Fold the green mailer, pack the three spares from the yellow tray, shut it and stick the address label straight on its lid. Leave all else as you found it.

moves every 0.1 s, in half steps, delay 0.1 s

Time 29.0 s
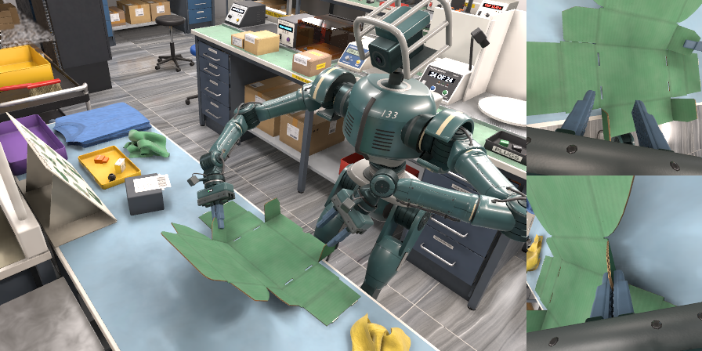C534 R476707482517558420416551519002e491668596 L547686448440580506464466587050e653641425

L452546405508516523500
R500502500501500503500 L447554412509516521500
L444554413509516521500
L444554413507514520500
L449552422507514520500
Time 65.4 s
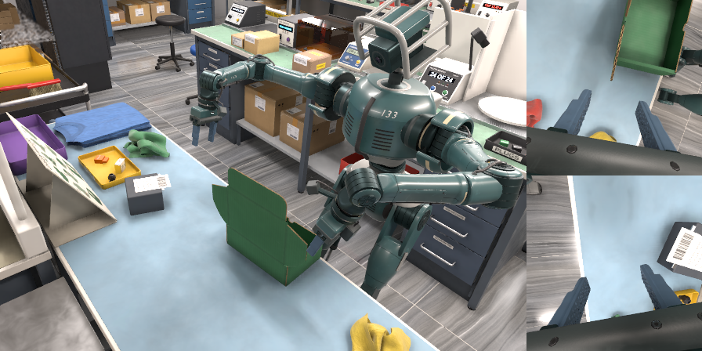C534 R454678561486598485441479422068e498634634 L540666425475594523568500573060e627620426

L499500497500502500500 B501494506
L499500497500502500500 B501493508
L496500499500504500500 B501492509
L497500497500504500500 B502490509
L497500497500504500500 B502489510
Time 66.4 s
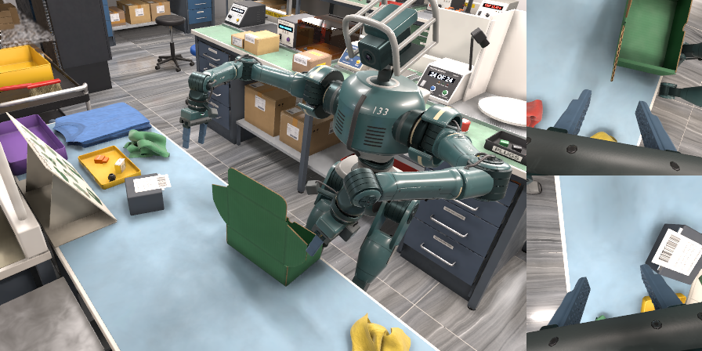C534 R445679556487598484447479418068e484634632 L539666425475594523568500574060e625620435

L495500496500506500500 B503485515
L495502496500506500500 B503484516
L496502494500508500500 B503484516
L496500494500508500500 B503484516
L496498494500506500500 B503484517
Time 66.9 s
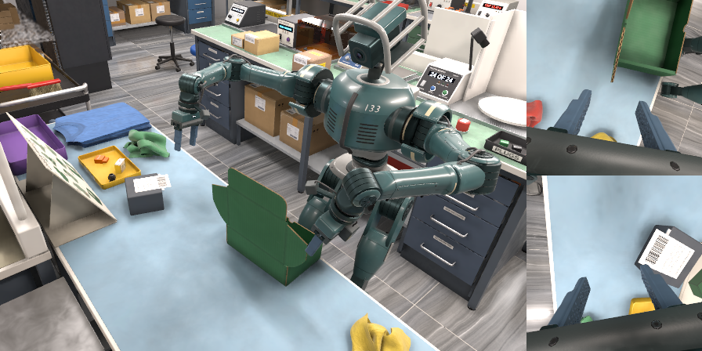C534 R439679552488598483452479415068e473634629 L539666425475594524568500573060e622621441

L495500496498506499500 B503483517
L495500496498506499500 B503483517
L495500496500508500500 B503483517
L496500494500508500500 B503483517
L496500494500506500500 B503483517
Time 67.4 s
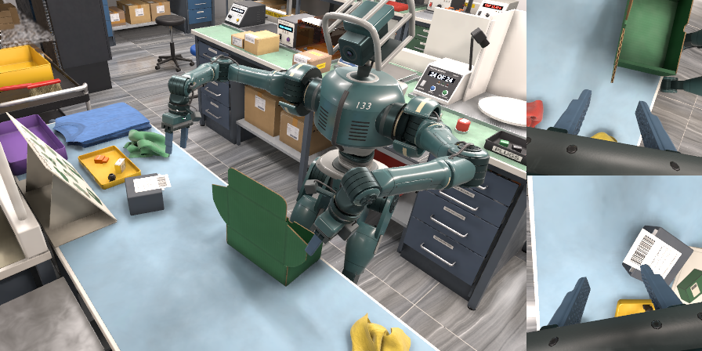C534 R431679546489598482458479412068e461634626 L539666425475594523568500573060e619621448

L495500496500506500500 B503483517
L495500496500506500500 B503483517
L496500494500506500500 B503484516
L494500493500506500500 B502484516
L495502496500508500500 B502485515
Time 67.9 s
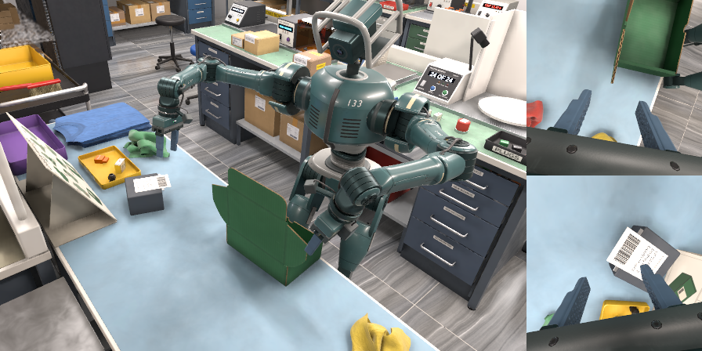C534 R425679541490598482463479410068e450634623 L539666425475594523568500574060e615621455

L497500497500506500500 B503486515
L495500496500506500500 B503486514
L496500494500506500500 B502487513
L497500497 B502488512
L499498497500504500500 B502488512
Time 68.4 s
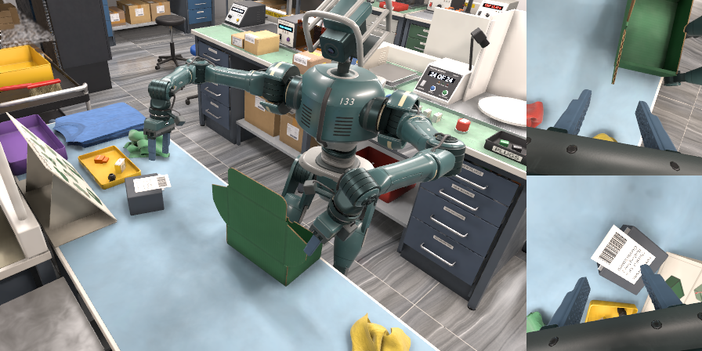C534 R420679536491598481468479408068e440634619 L539666426475594523568500573060e611622459

L498502495500504500500 B502489511
L495502496500504500500 B502490510
L498500499500504500500 B501491509
L499500497 B501492508
L499500497500502500500 B501494506
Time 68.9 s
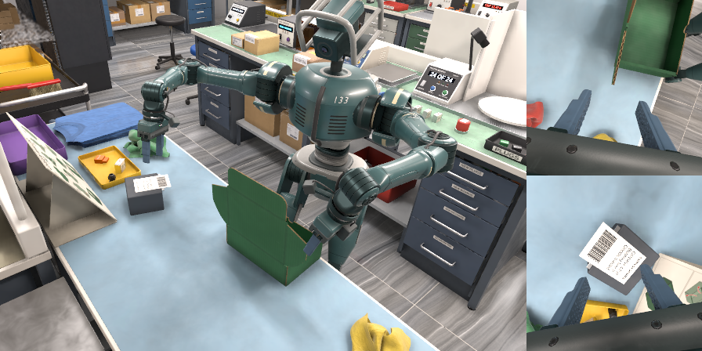C534 R417679532492598481471479406068e434634616 L539666426475594523568500573060e608622463

B501495505
L500500500500502500500 B501496504
L500500500 B501497504
L498500499500502500500 B500498502
hold
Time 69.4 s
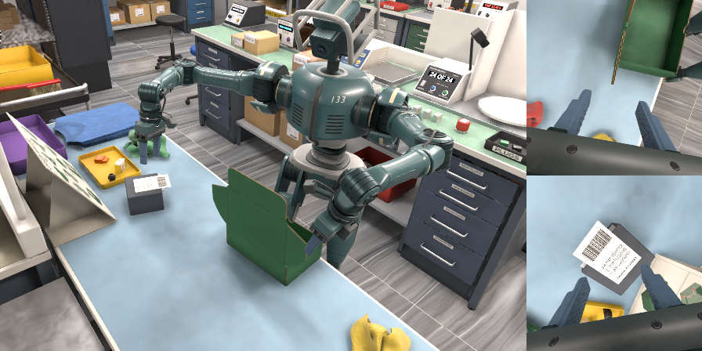C534 R415679531492598481473479406068e431634615 L539666425474594523568500574060e607622464

hold
hold
hold
R461506532504496501500
R425510565509492506500
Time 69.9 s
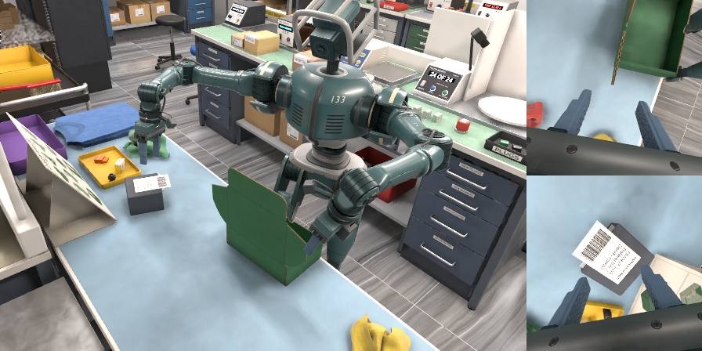C534 R413679533492598482474480405068e432635616 L539666426475594523568500573060e607622464

R408512580510490506500
R409512578510488508500
R409512576510488508500
R409512576510490506500
R409512578510490506500
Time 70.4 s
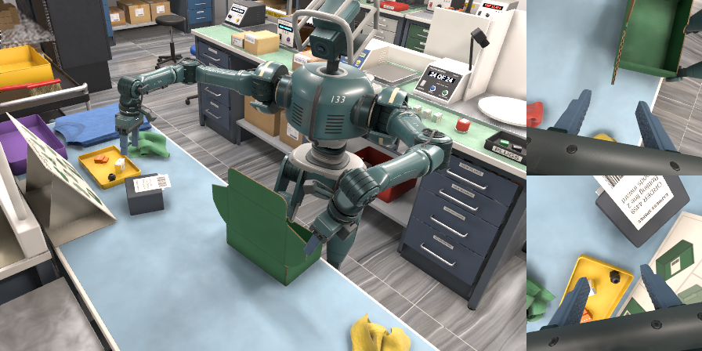C534 R388682554488599490485488402068e434636623 L539666426475594523568500573060e607622464

R409510576508490507500
R409510576508490507500
R409512576510490508500
R410514574510488508500
R414520571510488506500
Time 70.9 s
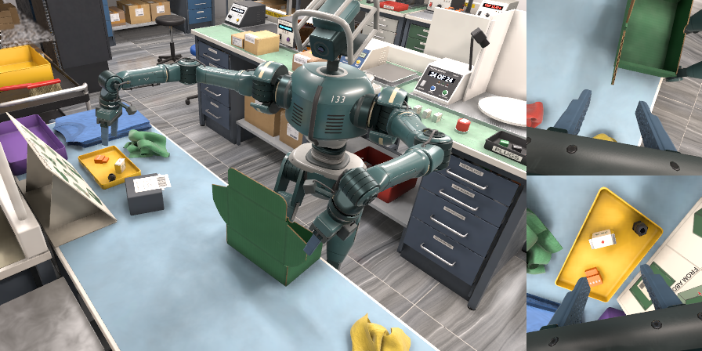C534 R364685575483598496495495400068e434637622 L539666426475594523568500573060e607622464

R429542560509492506500
R446566543506494507500
R470580522
R489578506
R498550499
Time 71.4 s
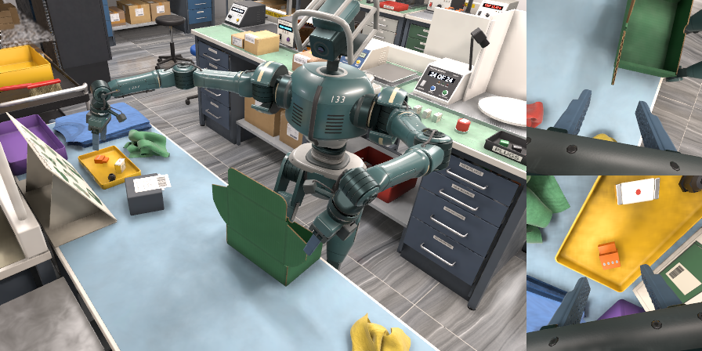C534 R352702585480598500500499400068e432639616 L539666426475594523568500573060e607622464

R500518500502500501500
R501500498
hold
hold
hold
R495508507500504500500
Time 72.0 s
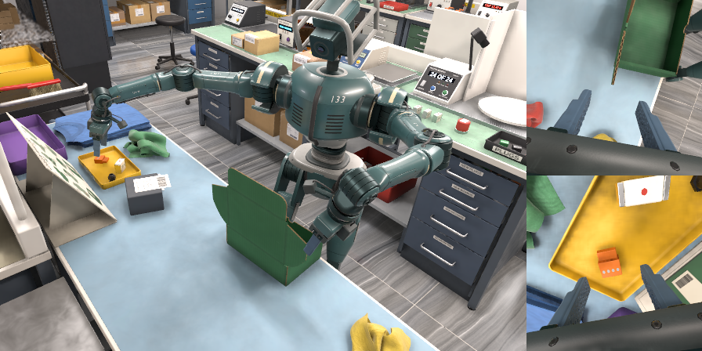C534 R352704585479598500499500400068e432640615 L539666426475594523568500573060e607622464

R489518513500508500496
R490540509
R497558503500502500496
R499554502
R500536500499500502496
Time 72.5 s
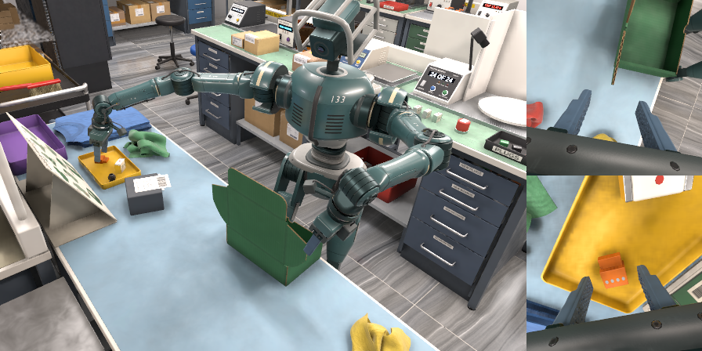C534 R351716587479598501496500400056e431643611 L539666426475594523568500573060e607622464

R500516500
R500504500500500500496
hold
R501500498500500500496
hold
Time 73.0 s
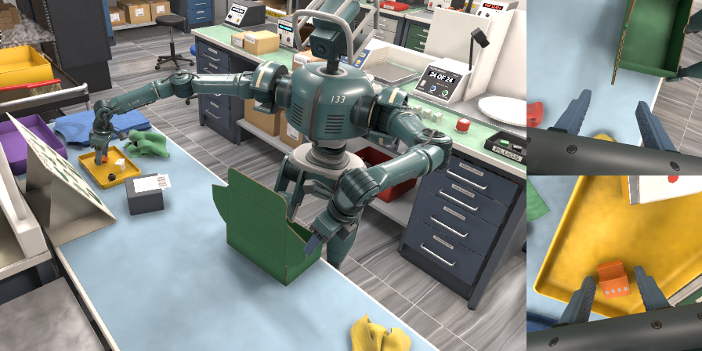C534 R351717587479598501496500400048e431644611 L539666426475594523568500573060e607622464

R500500500500500500496
hold
R500500500500500500496
hold
R500500500500500500496
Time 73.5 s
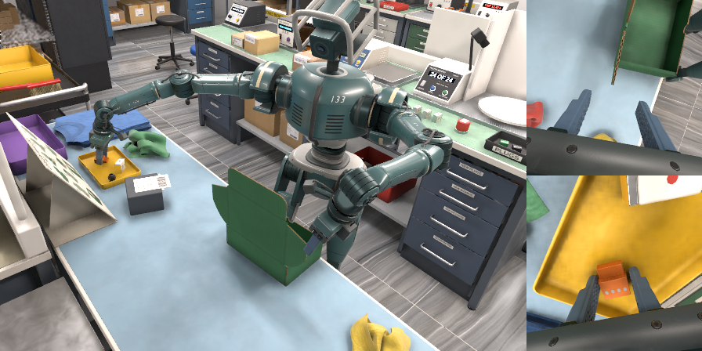C534 R351717587479598501496500400040e431644611 L539666426475594523568500573060e607622464

hold
R500500500500500500496
hold
R500500500500500500496
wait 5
R500446500
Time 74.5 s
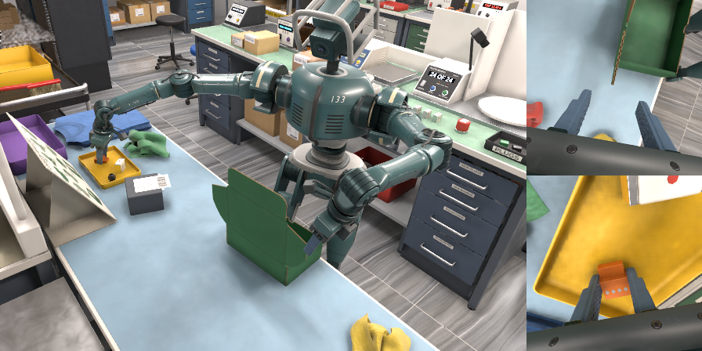C534 R351717587479598501496500400033e431644611 L539666426475594523568500573060e607622464

R503392499
R510368497
R523380490
R552416473
R582452455
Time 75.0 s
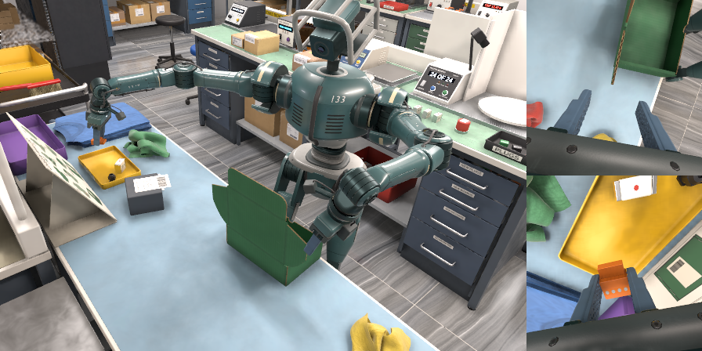C534 R356689583478598501496500400033e433637620 L539666426475594523568500573060e607622464

R602478444
R611492439
R614500436
R618502435
R618502435
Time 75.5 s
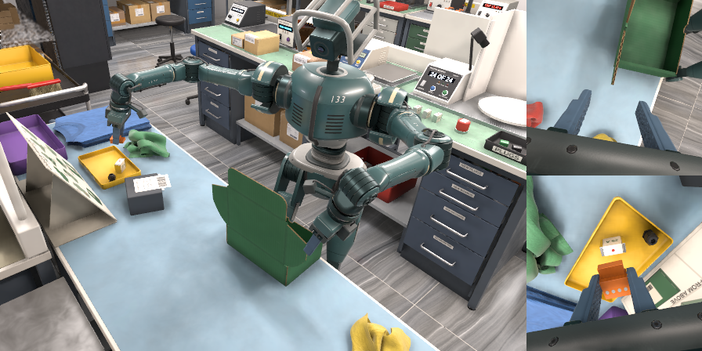C534 R382686569478598501496500400033e437637630 L539666426475594523568500573060e607622464

R618502435
R617500433
R617500434
R617502434
R617502434
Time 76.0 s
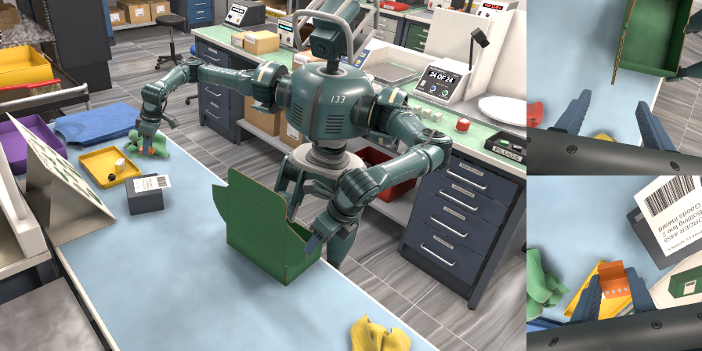C534 R415685550478598501496500400033e435637624 L539666426475594523568500573060e607622464

R617502434e477496433 Le500500500
R617500434e478492420
R614498436e481492406
R617500434
R617498434
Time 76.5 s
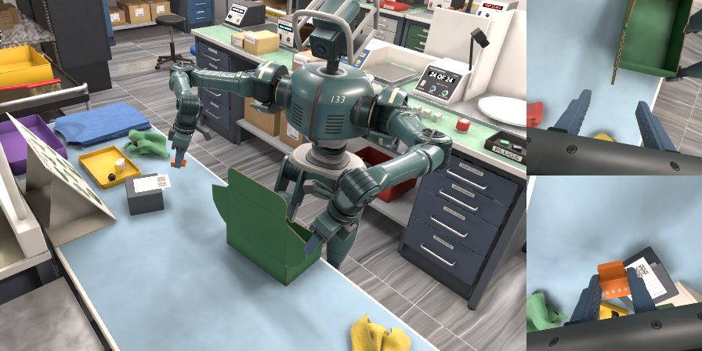C534 R446685532479598501496500400033e429636601 L539666426475594523568500573060e607622464

R617498434
R614500436
R613500433
R611500428e542486368
R606498422e555468373
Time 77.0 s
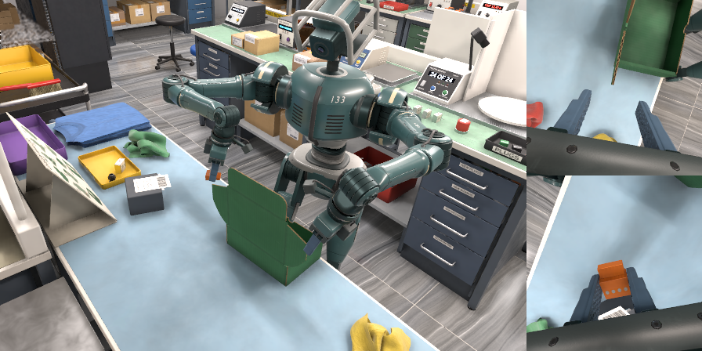C534 R473685516479598501496501400033e434635566 L539666426475594523568500573060e607622464

R600498417e567474380
R597498414498500499500e573488391
R596500411e583492400
R596498411e593496406
R598498412
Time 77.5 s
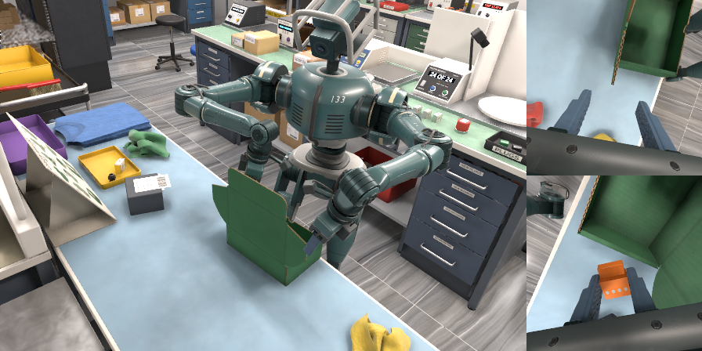C534 R502685491479598502495501400033e455631537 L539667426475594523568500573060e607622464

R598498410
R596500411
R593506412
R577538425
R556578445
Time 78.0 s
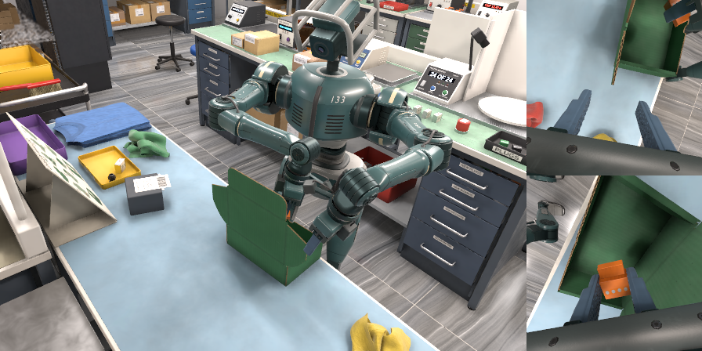C534 R527688469479598502495501400033e484632520 L539666426475594523568500573060e607622464

R528610468
R508624486
R497606497e507566503
R498576499
R498540499
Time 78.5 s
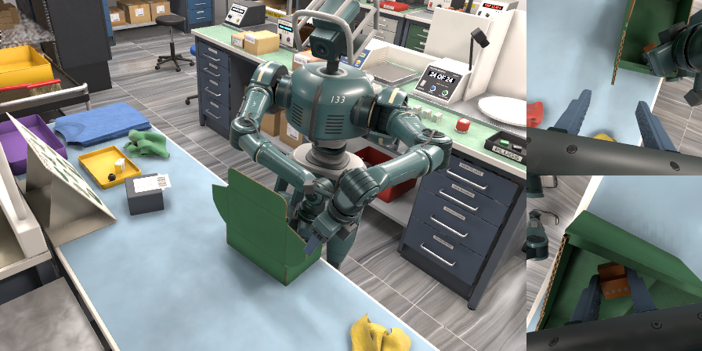C534 R531713464480598501496500400033e492648518 L539666426475594523568500573060e607622464

hold
R498502499
hold
R499500502500500500514
hold
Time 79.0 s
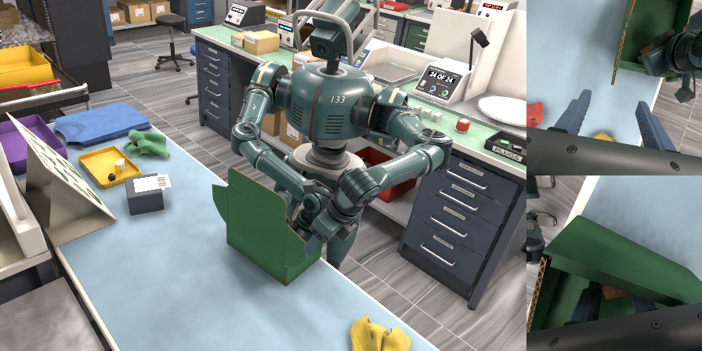C534 R531716464480598501496500400035e492649519 L539666426475594523568500573060e607622464

hold
hold
R501496498
R501456498
R500406500
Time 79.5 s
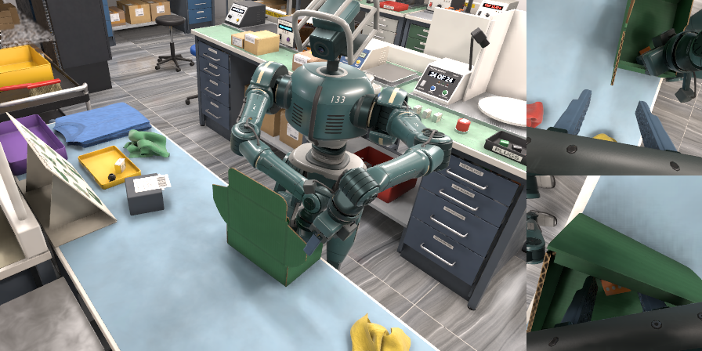C534 R531713464480598501496500400047e492647518 L539666426475594523568500573060e607622464

R490382509500502500500
R478384523498508499500
R452416545497516497500
R426454567496522494500
R410482580496528494500
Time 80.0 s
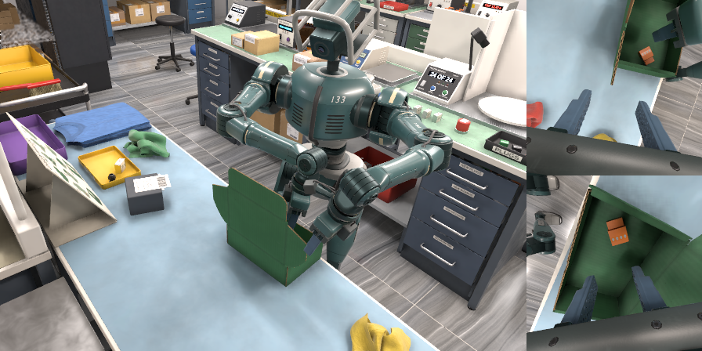C534 R521688473482598500486497401047e475634523 L539666426475594523568500573060e607622464

R406496585496530494500
R405500587496530494500
R404502589494530493500
R404504589494530493500
R405504587496530494500
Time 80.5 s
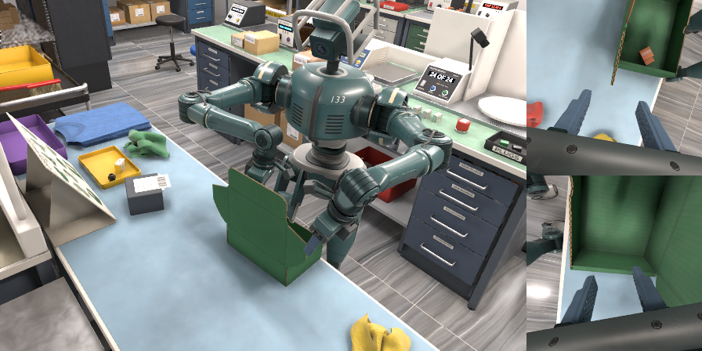C534 R496687496487599498460493409047e446635546 L539666426475594523568500573060e607622464

R406502585496530494500
R404502584496530494509
R399504580496530494500
R395502574496530494500
R391502568494530493500
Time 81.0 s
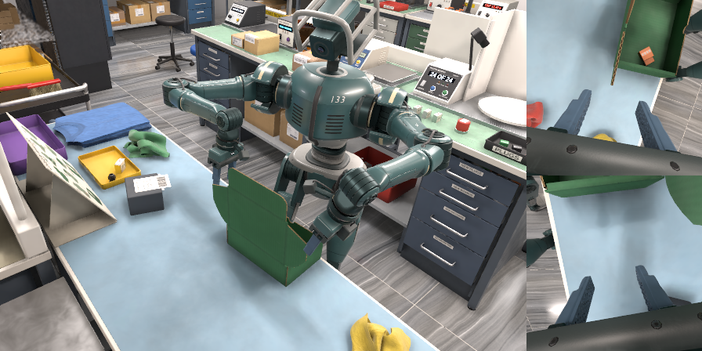C534 R468687520492600495434491426056e430637581 L539666426475594523568500573060e607622464

R389500563494528493500
R389500561494528493500
R388500561496528494500
R388500561496528494500
R389500561494528493500
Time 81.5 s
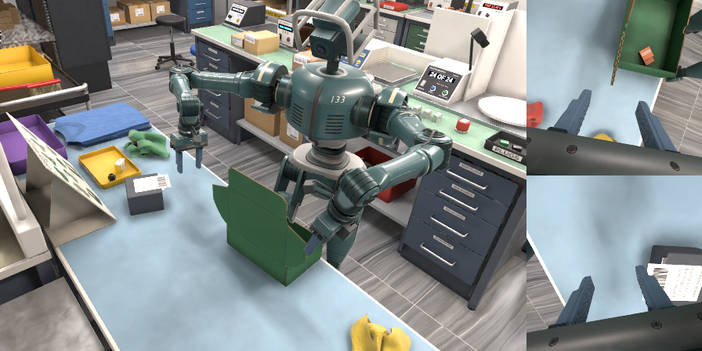C534 R441687535497600491418492444056e431638614 L539666426475594523568500573060e607622464

R389500561493530495500
R388498561493530495500
R389500561495528496500
R389500561495528496500
R389500561494528493500
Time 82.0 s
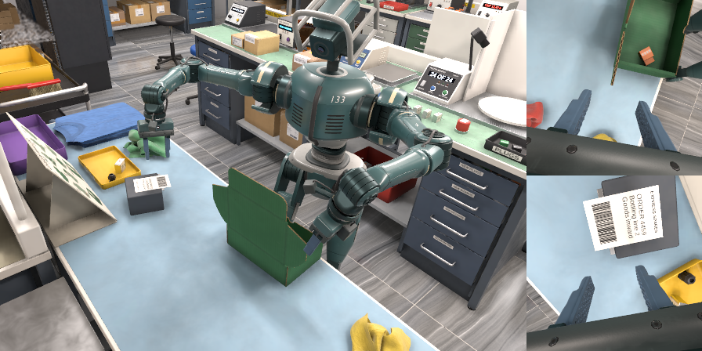C534 R411687551499599486405494468056e437636630 L539666426475594523568500573060e607622464

R388500559494528493500
R391500558493528495500
R390500560493528495500
R398516556495526496500
R407538549495524496500
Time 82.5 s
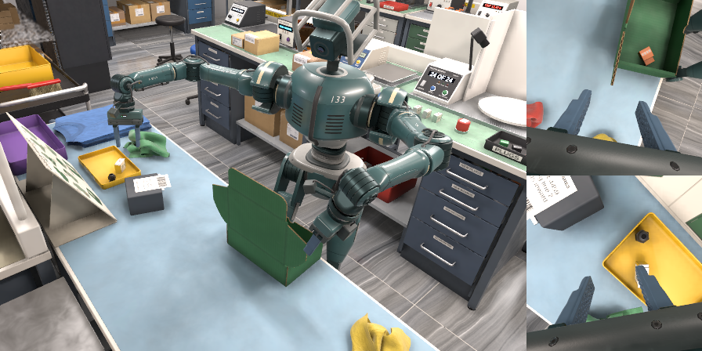C534 R382688568500598480400499493056e437636629 L539666426475594523568500573060e607622464

R438564531497516497500
R474580511
R496562500501502503500
R501526498
hold
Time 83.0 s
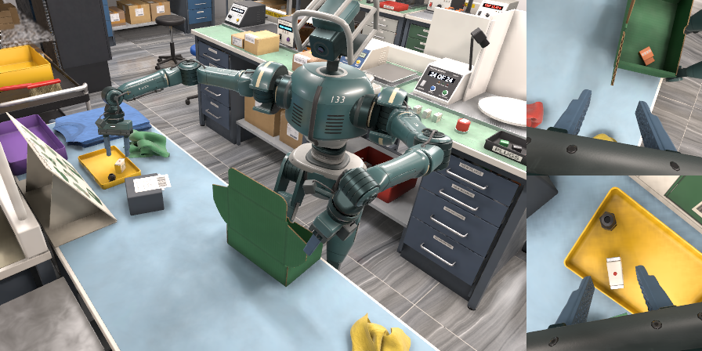C534 R374702572500598479400500501056e435638626 L539666426475594523568500573060e607622464

hold
R500542500500514500496
R500578500500526500500
R500572500500520500496
R499542502500508500496
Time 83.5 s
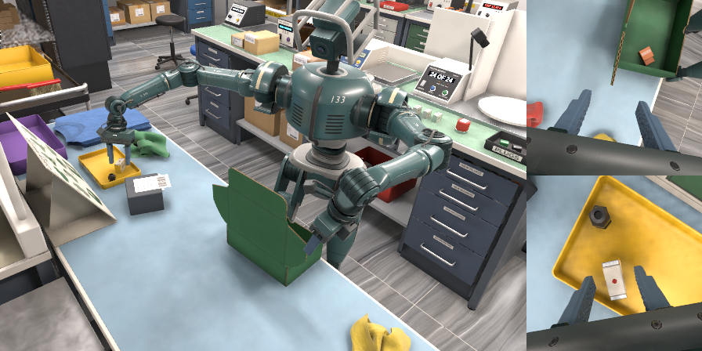C534 R374714572497598479401500513052e435639625 L538666426475594523568500573060e607622464

R501518503
R500504500500498500496
hold
R501498498500500500496
hold
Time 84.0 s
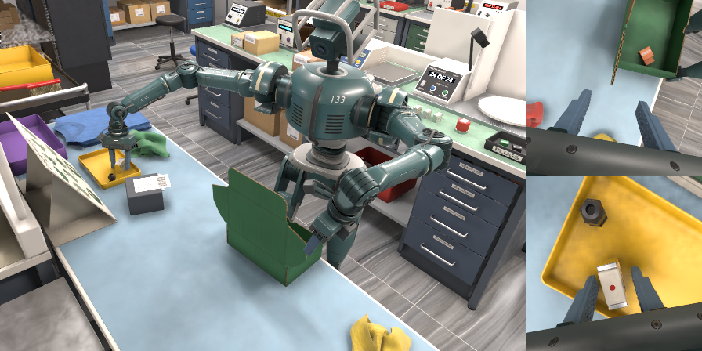C534 R374716572497598479401500513040e435640624 L539666426475594523568500573060e607622464

R500500500500500500496
hold
R500502500500500500496
hold
R500500500500500500496
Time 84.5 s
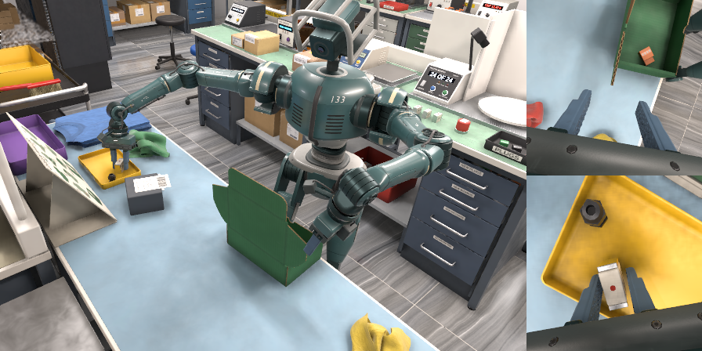C534 R374716572497598479401500514032e435640624 L539666426475594523568500573060e607622464

hold
R500500500500500500496
hold
R500500500500500500496
hold
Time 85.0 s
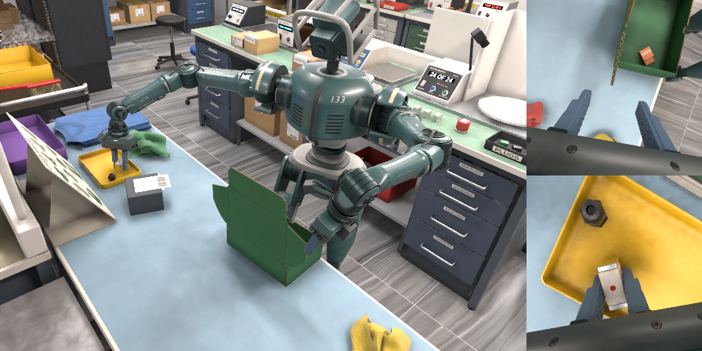C534 R374716572497598479401500514022e435640624 L539666426475594523568500573060e607622464

R500500500500500500496
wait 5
R500446500
R503392499
R510368496500498500500
R527380487
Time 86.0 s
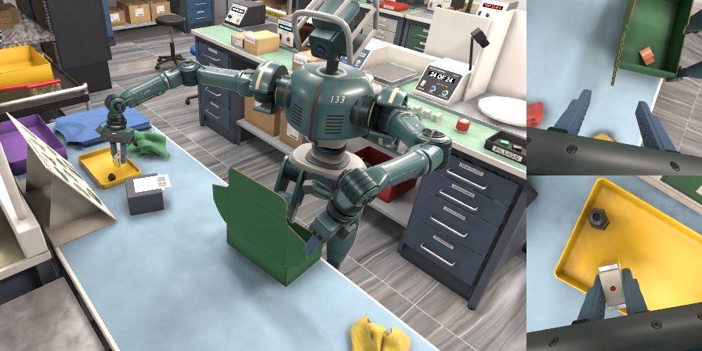C534 R374701572497598479401500513022e436637628 L539666426475594523568500573060e607622464

R558416469500492500500
R590454452500486500500
R608482440500484500500
R613494437499484497500
R613500437499484497500
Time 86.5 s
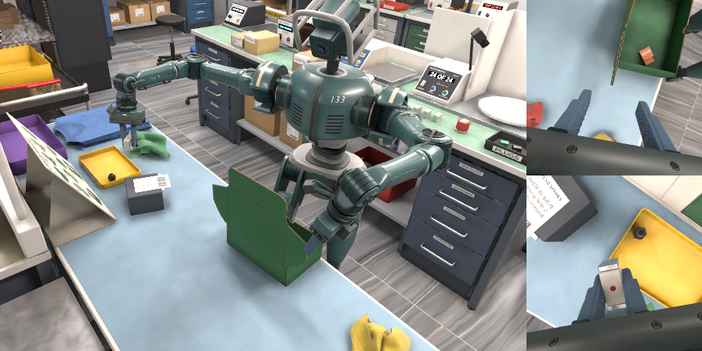C534 R394686561498598480400499503022e439635633 L539666426475594523568500573060e607622464

R616500436499484497500
R617500434499482497500
R616500436500482500500
R614500436500484500500
R614500436501484498500
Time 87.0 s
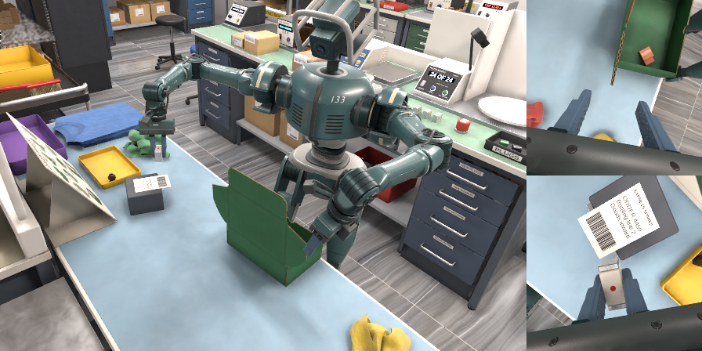C534 R425685544502598480401499488022e436636628 L539666426475594523568500573060e607622464

R613498437499482497500
R615498438498482499500e475512428 Le500500500
R615498438500484500500e475508412
R614498436500484500500
R613500437501484498500
